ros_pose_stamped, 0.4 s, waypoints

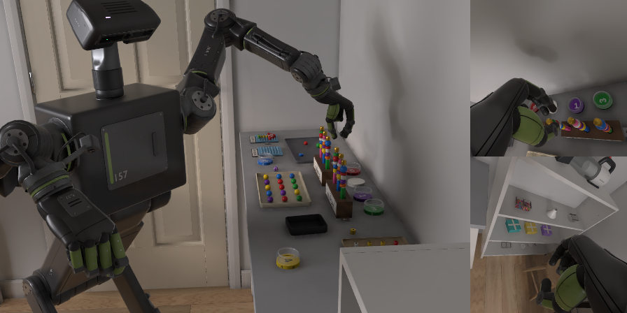R 389 -285 239, 0 1 -100, 99 16 1, 13, tips 17 27 106, 18 67 107, 7 44 74, -10 40 66, -21 39 60. L 240 584 217, -1 1 -100, -32 -95 -1, 17, tips 15 -31 124, 23 -62 125, 6 -64 125, -10 -40 65, -21 -39 59. Base. Camera 1013 -620 660, -66 67 -34, 72 69 -4
right_pose: {position: {x: 0.3888, y: -0.2851, z: 0.2392}, orientation: {x: -0.649, y: -0.761, z: -0.004, w: 0.001}}
right_gripper: {position: 0.0129}
right_thumb: {thumb_x: 0.0172, thumb_y: 0.0272, thumb_z: 0.1065}
right_index: {index_x: 0.0175, index_y: 0.0666, index_z: 0.1075}
right_middle: {middle_x: 0.0066, middle_y: 0.0437, middle_z: 0.0741}
right_ring: {ring_x: -0.0096, ring_y: 0.0400, ring_z: 0.0659}
right_little: {little_x: -0.0214, little_y: 0.0385, little_z: 0.0599}
left_pose: {position: {x: 0.2398, y: 0.5835, z: 0.2173}, orientation: {x: -0.987, y: 0.162, z: 0.004, w: 0.005}}
left_gripper: {position: 0.0168}
left_thumb: {thumb_x: 0.0153, thumb_y: -0.0311, thumb_z: 0.1237}
left_index: {index_x: 0.0233, index_y: -0.0618, index_z: 0.1252}
left_middle: {middle_x: 0.0064, middle_y: -0.0641, middle_z: 0.1248}
left_ring: {ring_x: -0.0098, ring_y: -0.0404, ring_z: 0.0652}
left_little: {little_x: -0.0214, little_y: -0.0394, little_z: 0.0586}
base: {forward: 0.0000, left: 0.0000, turn_left: 0.000}

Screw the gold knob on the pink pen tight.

right_pose: {position: {x: 0.3888, y: -0.2851, z: 0.2393}, orientation: {x: -0.649, y: -0.761, z: -0.005, w: 0.000}}
right_gripper: {position: 0.0131}
right_thumb: {thumb_x: 0.0171, thumb_y: 0.0266, thumb_z: 0.1064}
right_index: {index_x: 0.0175, index_y: 0.0666, index_z: 0.1074}
right_middle: {middle_x: 0.0066, middle_y: 0.0438, middle_z: 0.0736}
right_ring: {ring_x: -0.0096, ring_y: 0.0406, ring_z: 0.0654}
right_little: {little_x: -0.0213, little_y: 0.0386, little_z: 0.0599}
left_pose: {position: {x: 0.2270, y: 0.5974, z: 0.2068}, orientation: {x: -0.997, y: -0.083, z: 0.002, w: 0.002}}
left_gripper: {position: 0.0206}
left_thumb: {thumb_x: 0.0153, thumb_y: -0.0290, thumb_z: 0.1239}
left_index: {index_x: 0.0233, index_y: -0.0643, index_z: 0.1250}
left_middle: {middle_x: 0.0064, middle_y: -0.0646, middle_z: 0.1257}
left_ring: {ring_x: -0.0096, ring_y: -0.0406, ring_z: 0.0658}
left_little: {little_x: -0.0211, little_y: -0.0394, little_z: 0.0597}
base: {forward: -0.0001, left: 0.0001, turn_left: 0.000}
